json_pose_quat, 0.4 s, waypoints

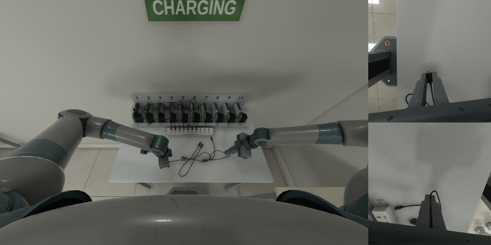R 402 -274 51, 6 34 -94, -98 18 1, 2. L 344 107 47, 0 0 -100, 98 20 0, 15. Base. Head 0 56. Camera 126 -2 804, 56 0 -83, 0 -100 0
{"right": {"position": [0.402, -0.274, 0.051], "rotation": [0.133, -0.631, 0.756, 0.114], "gripper": 0.002}, "left": {"position": [0.344, 0.107, 0.047], "rotation": [0.001, -0.631, -0.776, -0.002], "gripper": 0.015}, "base": [0.000, 0.000, 0.000], "head": [-0.002, 0.977]}

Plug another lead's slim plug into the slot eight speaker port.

{"right": {"gripper": 0.000}, "left": {"position": [0.345, 0.107, 0.047], "rotation": [0.001, -0.631, -0.776, -0.001], "gripper": 0.008}}
